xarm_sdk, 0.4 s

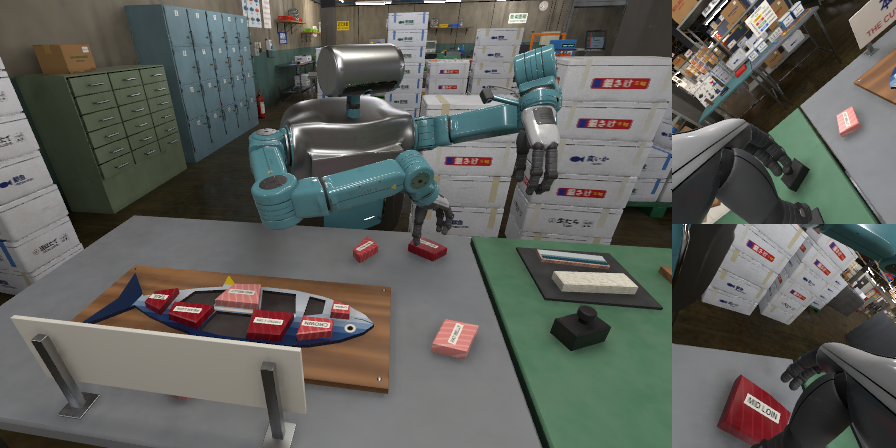R 420 105 56, 0 0 -100, -35 94 0, 78, tips 15 1 124, 21 93 125, 4 93 125. L 576 202 242, 1 0 -100, -94 34 0, 45, tips 15 -16 124, 21 -77 126, 4 -77 126. Base. Camera 1062 -334 492, -84 25 -48, 30 95 -2
right.set_servo_cartesian([420.0, 104.6, 56.4, 179.7, -0.1, -159.7])
right.set_gripper_position(686)
right.move_thumb(15.3, 0.7, 124.1)
right.move_index(20.9, 93.2, 125.2)
right.move_middle(4.0, 93.2, 125.0)
left.set_servo_cartesian([575.6, 201.9, 242.1, -179.7, 0.2, -110.1])
left.set_gripper_position(402)
left.move_thumb(15.0, -16.4, 124.4)
left.move_index(21.0, -77.2, 125.9)
left.move_middle(3.9, -76.6, 125.6)
base.move(0.0, 0.0, 0.0)

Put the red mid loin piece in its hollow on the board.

right.set_servo_cartesian([419.9, 103.9, 47.0, 180.0, 0.0, -159.3])
right.set_gripper_position(650)
right.move_thumb(15.3, 4.7, 124.2)
right.move_index(20.9, 90.2, 125.2)
right.move_middle(4.0, 90.2, 125.0)
left.set_servo_cartesian([575.5, 202.1, 242.3, -179.7, 0.2, -110.1])
left.move_thumb(14.8, -16.1, 124.3)
left.move_index(21.0, -77.3, 125.9)
left.move_middle(3.9, -76.7, 125.6)
